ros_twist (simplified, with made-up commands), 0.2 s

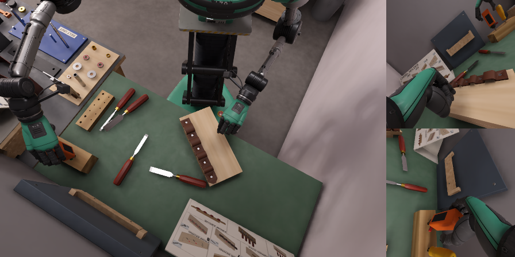R 559 -488 1017, 9 -19 -98, 87 49 -2, 65, tips 15 7 124, 21 87 126, 4 87 125, -12 88 122, -27 88 110. L 434 41 918, 43 -26 -87, -74 45 -50, 0, tips 21 -44 81, 18 -48 124, 6 -44 74, -10 -40 66, -22 -39 60. Base. Camera 718 -74 1732, -33 2 -94, -6 100 4

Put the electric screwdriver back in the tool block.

right_twist: {linear: {x: 0.001, y: 0.002, z: -0.013}, angular: {x: 0.61, y: 0.34, z: 0.00}}
right_gripper: {position: 0.066}
right_thumb: {thumb_x: 0.000, thumb_y: 0.000, thumb_z: 0.000}
right_index: {index_x: 0.000, index_y: 0.000, index_z: 0.000}
right_middle: {middle_x: 0.000, middle_y: 0.000, middle_z: 0.000}
right_ring: {ring_x: 0.000, ring_y: 0.000, ring_z: 0.000}
right_little: {little_x: 0.000, little_y: 0.000, little_z: 0.000}
left_twist: {linear: {x: 0.000, y: 0.000, z: 0.000}, angular: {x: 0.00, y: 0.00, z: 0.00}}
left_gripper: {position: 0.000}
left_thumb: {thumb_x: 0.000, thumb_y: 0.000, thumb_z: 0.000}
left_index: {index_x: 0.000, index_y: 0.000, index_z: 0.000}
left_middle: {middle_x: 0.000, middle_y: 0.000, middle_z: 0.000}
left_ring: {ring_x: 0.000, ring_y: 0.000, ring_z: 0.000}
left_little: {little_x: 0.000, little_y: 0.000, little_z: 0.000}
cmd_vel: {linear: {x: 0.000, y: 0.000}, angular: {z: 0.00}}
